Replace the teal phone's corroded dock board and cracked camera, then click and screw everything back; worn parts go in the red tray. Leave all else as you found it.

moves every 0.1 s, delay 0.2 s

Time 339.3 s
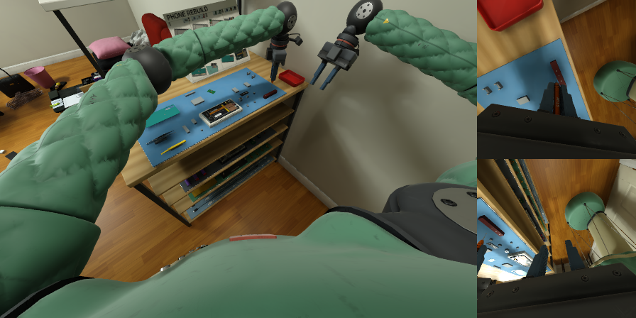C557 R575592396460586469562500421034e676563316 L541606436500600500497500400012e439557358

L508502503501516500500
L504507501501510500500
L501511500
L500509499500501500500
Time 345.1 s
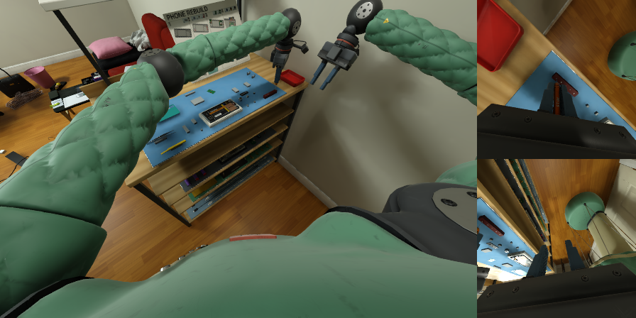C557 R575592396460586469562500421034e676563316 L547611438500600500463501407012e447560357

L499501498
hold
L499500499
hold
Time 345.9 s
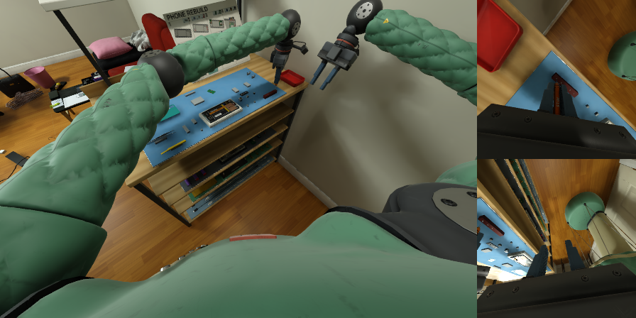C557 R575592396460586469562500421034e676563316 L547612438500600500463500407012e447560358

hold
hold
hold
L499498499
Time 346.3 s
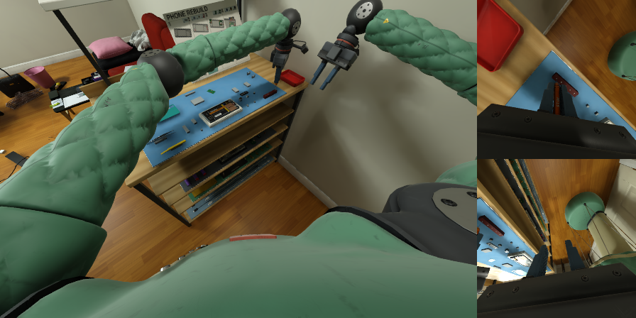C557 R575592396460586469562500421034e676563316 L546612438500600500463500407012e447560357

L499498499499500500500
Le514500499
hold
hold
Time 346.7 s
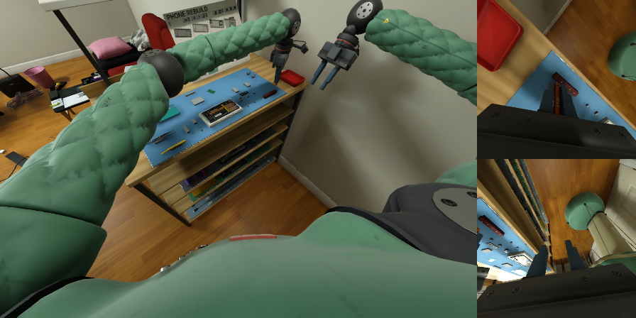C557 R575592396460586469562500421034e676563316 L546612439500600500463500407012e448560357

hold
L499500499
L499501499
hold
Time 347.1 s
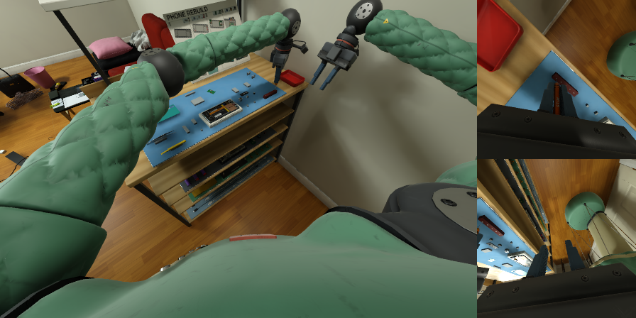C557 R575592396460586469562500421034e676563316 L546612438500600499463500407012e448559357

L500500498
hold
hold
hold
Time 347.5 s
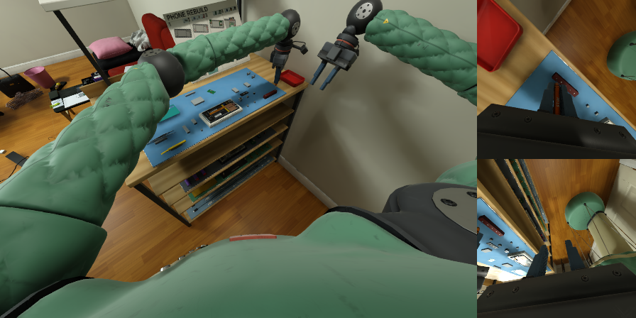C557 R575592396460586469562500421034e676563316 L546612439500600499463500407012e448560357

L499498499
L498496499
hold
hold
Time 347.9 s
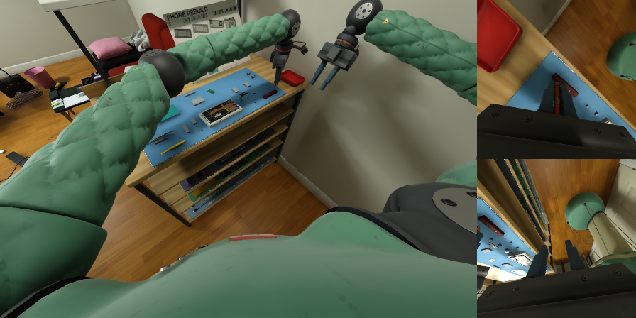C557 R575592396460586469562500421034e676563316 L547612438500600499463499407012e448560357

hold
hold
hold
L500499499
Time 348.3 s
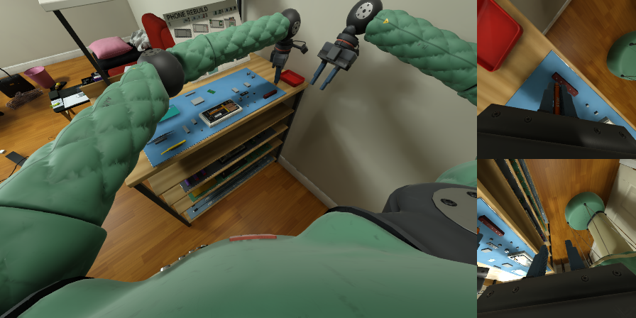C557 R575592396460586469562500421034e676563316 L546612438500600499463500407012e448559357

hold
L499499498
hold
hold
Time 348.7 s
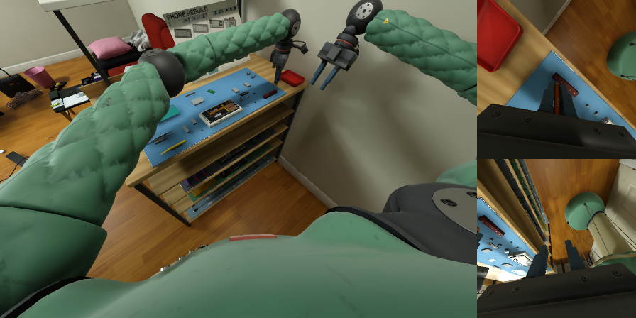C557 R575592396460586469562500421034e676563316 L546612439500600499463500407012e448559357

hold
hold
L500499499
hold
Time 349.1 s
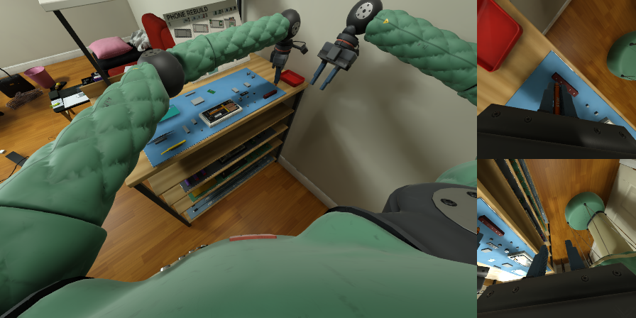C557 R575592396460586469562500421034e676563316 L546612438500600499463500407012e448560357

hold
hold
L499499498
L499500498
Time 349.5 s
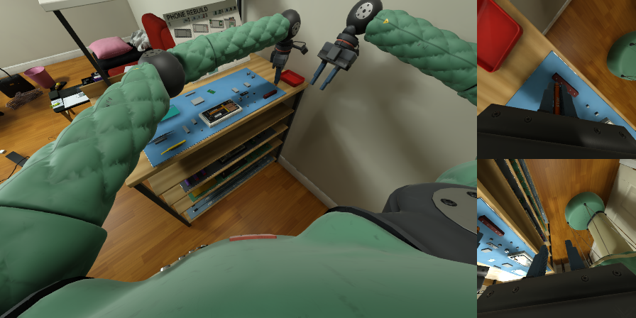C557 R575592396460586469562500421034e676563316 L547612439500600499463500407012e448560357

hold
L499499499
L499499499
hold
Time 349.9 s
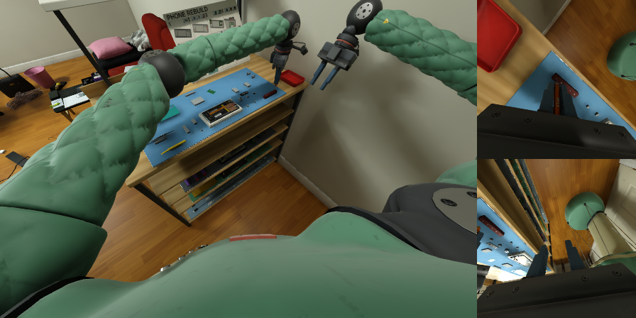C557 R575592396460586469562500421034e676563316 L546613438500600499463500407012e448560357

hold
L500499500
L500499501
L500499501
L500499501
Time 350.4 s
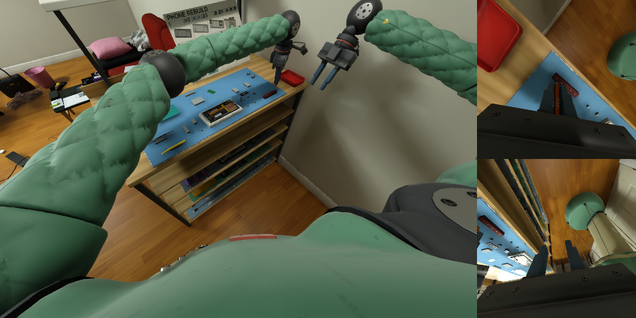C557 R575592396460586469562500421034e676563316 L547613439500600499463499407012e448560357

L500498501
L500498500
hold
L500498499
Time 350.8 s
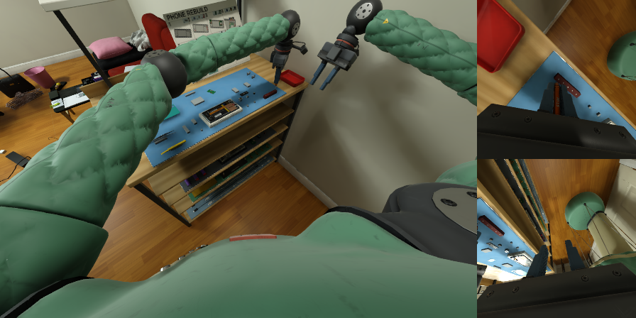C557 R575592396460586469562500421034e676563316 L547613440500600499463499407012e449560357

hold
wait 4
L499491498
L498485498500499500500
L494481496500497499500
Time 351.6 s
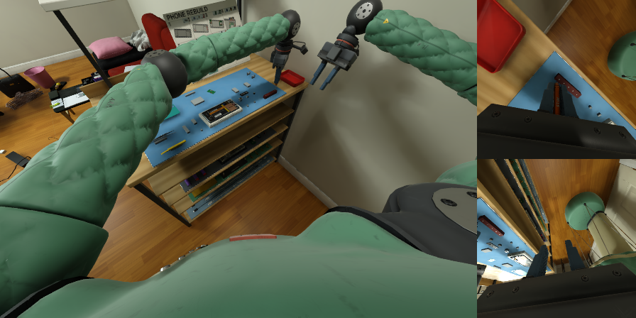C557 R575592396460586469562500421034e676563316 L547613440500600499463500407012e450560357

R498498499500500500496 L487483493500495498500
R492497501 L474484488500491497500e472499501
R484495503499500501500 L463487483499486495500e456502500
R471493506498500502500 L455486480499483494500
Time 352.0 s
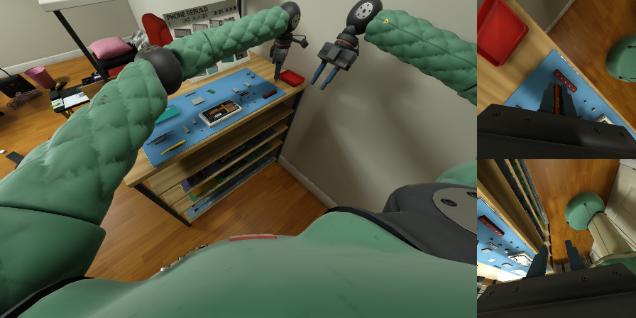C557 R575592396460586469562500421034e676563316 L544607439502600500467500406012e445558358

R459492510498500503500 L452486478499481493500
R451492512497500504500 L451487477499480492500
R449490513497500504500e467515542 L451487478500481491500
R446489513497500504500 L451487477501481489500
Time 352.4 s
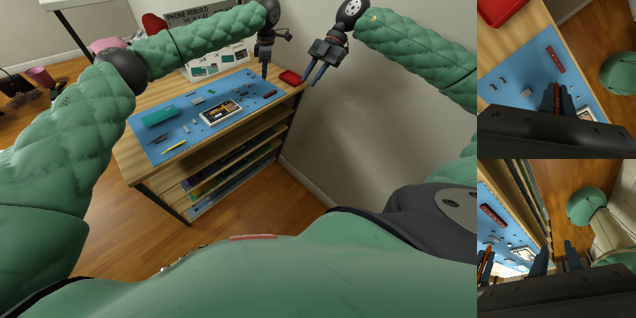C557 R563590399458584467562500421030e670567326 L527601431510600501490502400012e419559356

R445488513497500504500 L451490477502481487500e437519477
R446489513497500505500 L452491477503482485500
R446489513497500505500 L452492476505482483500
R447490513497500505500 L453493477506482482500
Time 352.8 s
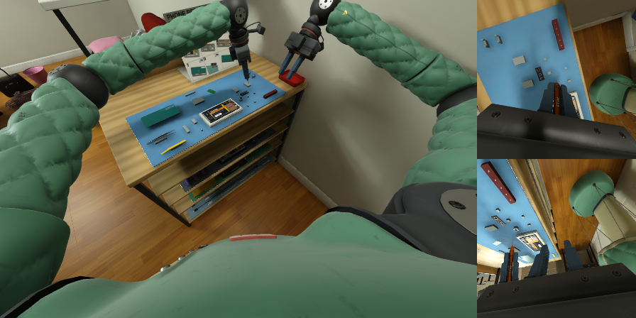C557 R542586405453580463562500422030e657573342 L507597422524597508519504402012e390565347

R447489513497500505500 L454493478507482482500
R447490513497500505500 L457494480507484484500e448527455
R447490513497501504500 L462495482506486486500e458522459
R448491513497501504500 L472495486504490489500e470517468
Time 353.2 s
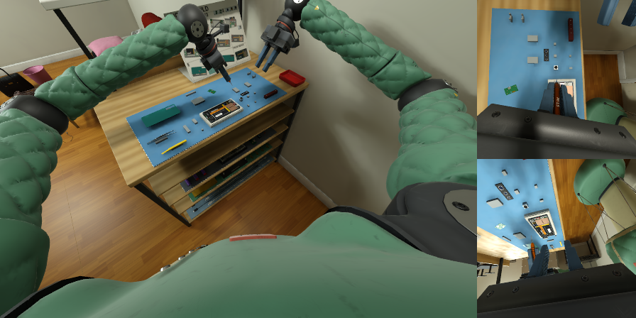C557 R519582411448574458562500422030e640578357 L487594412543586526546504411012e362577329

R450493510497500504500 L481496490503493492500
R456502503498500503500e464507518 L489497494502496495500
R461510495499500502500 L493498496502497497500
R468517488499500502500 L497498497501499499500
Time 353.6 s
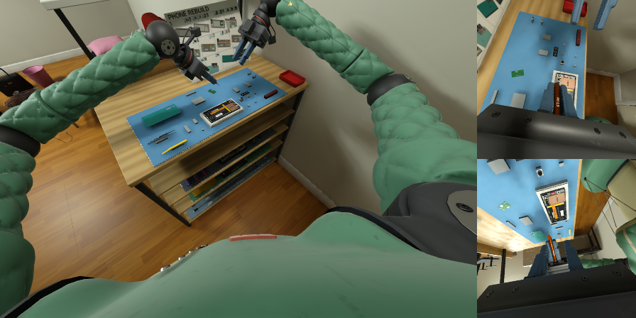C557 R497579417443569455562500422030e623580368 L475592407551576540560501420012e348583315

R473521483 L499498498
R481519484
R487513489
R493508493
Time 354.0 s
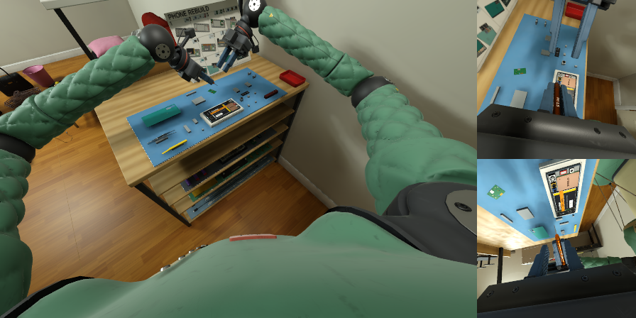C557 R482586413442567453562499422030e615585371 L473592406553574542562500422012e346585312

R496504495
R498500497
hold
hold
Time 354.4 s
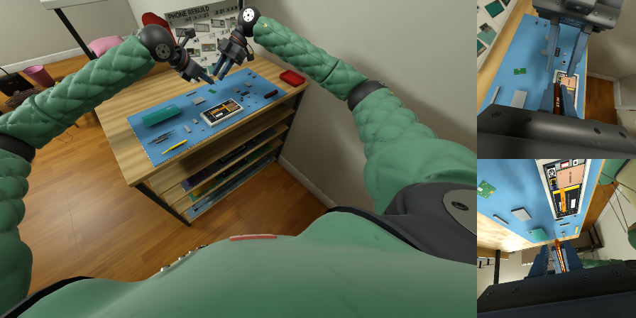C557 R478591410442567453562500422030e614587371 L473592406553574542562500422012e346585312

hold
hold
hold
L500499499
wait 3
R498501497
R496503496
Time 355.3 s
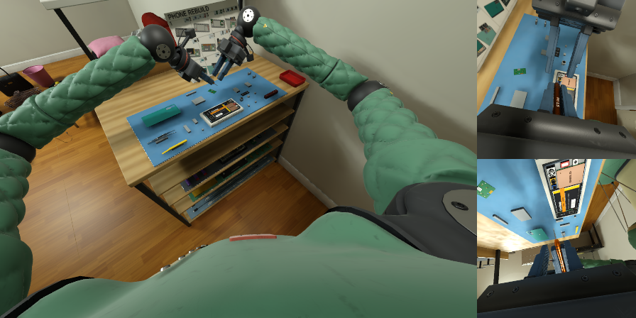C557 R478591410442567453562500422030e614587371 L473592406553574542562500422012e346585312

R494505495
R493505494
R493505494 L500498499
R494505494
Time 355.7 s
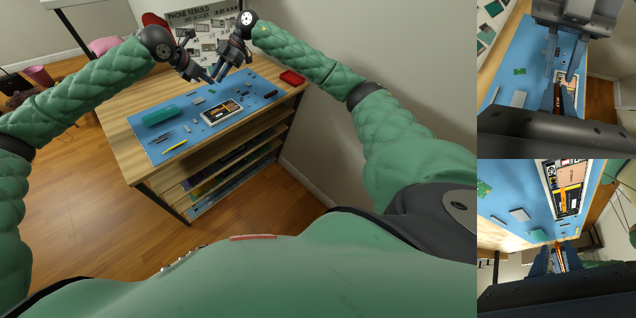C557 R477593409442567453562500422030e613588371 L473592406553574542562500422012e346585312

R495504495
R497502496
hold
hold
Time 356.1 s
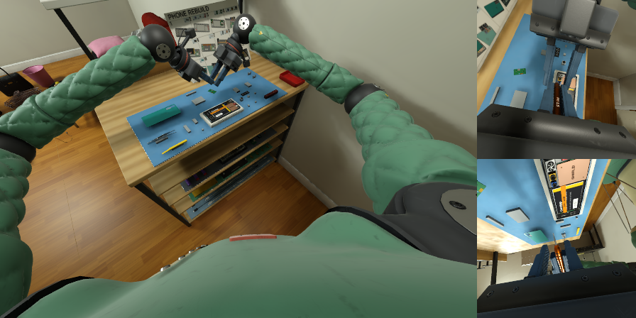C557 R474595407442567453562500422030e612590371 L473592406553574542562500422012e346585312

hold
R499499499500500500470
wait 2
R500498499
hold
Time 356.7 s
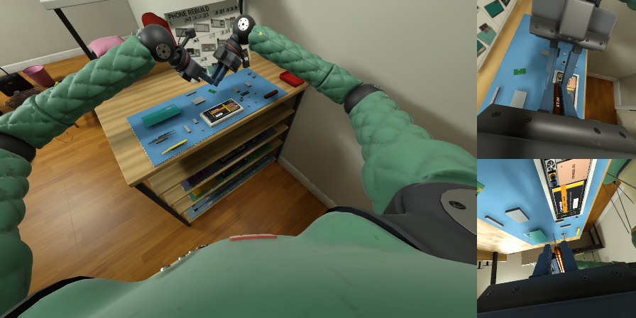C557 R474596407442567453562500422012e612590371 L473592406552574542562501422012e346585312

hold
hold
hold
L500499498500500500526
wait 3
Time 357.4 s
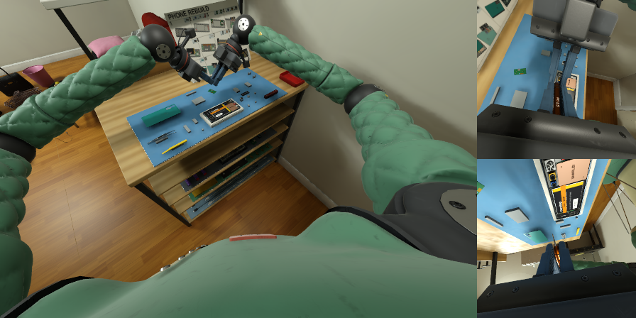C557 R474596407442567453562500422012e612590370 L473592406552574542562500422020e346585312

hold
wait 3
L496494497
L492488493
L486478488
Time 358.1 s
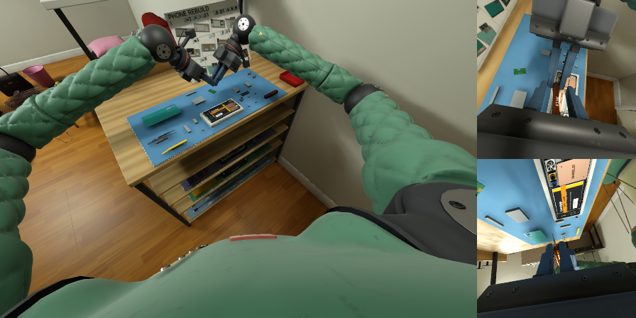C557 R474596407442567453562500422012e612590370 L473592406552574542562500422038e346585312

L481472484
L480470483
R500499499501501499500 L482473484
R503500503501503498500 L485478488
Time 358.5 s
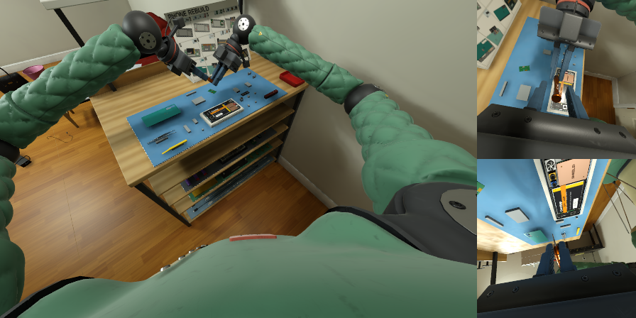C557 R474596407442567453562500422012e612590370 L467583401552574542562501422038e341581308

R507500509501506496500 L490485491
R513501518502512493500 L494490494
R519503526504518489500 L497494497500500500540
R524503530504521487500 L502502498500500500540
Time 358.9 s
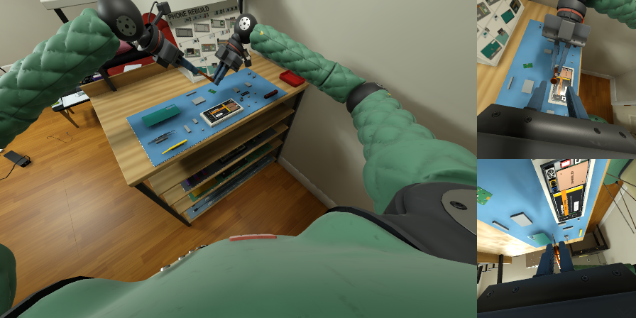C557 R476596410442570458557498418012e614589370 L461575396552574542562501422038e337577304

R526504532504523485500 L506512498500500500540
R528504535505524485500 L511526498500500500521
R528505534504524485500 L516536499e509521504
R528505534503524485500 L519544499e510523504
